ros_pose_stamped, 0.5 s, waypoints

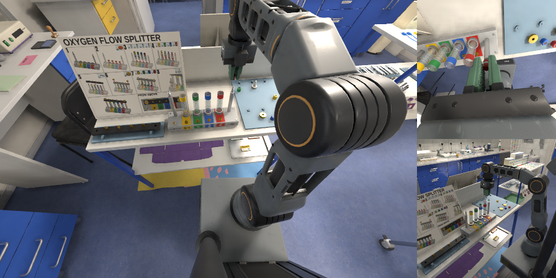R 459 70 194, 0 0 -100, 10 -100 0, 11. Base. Camera 8 166 495, 52 -1 -86, -1 -100 0
pose: {position: {x: 0.4587, y: 0.0697, z: 0.1936}, orientation: {x: 0.999, y: 0.049, z: 0.002, w: 0.000}}
gripper: {position: 0.0105}
base: {forward: 0.0000, left: 0.0000, turn_left: 0.000}

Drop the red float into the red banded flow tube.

pose: {position: {x: 0.4290, y: 0.1153, z: 0.1719}, orientation: {x: 0.999, y: 0.050, z: 0.000, w: -0.002}}
gripper: {position: 0.0079}
base: {forward: 0.0002, left: 0.0000, turn_left: 0.000}
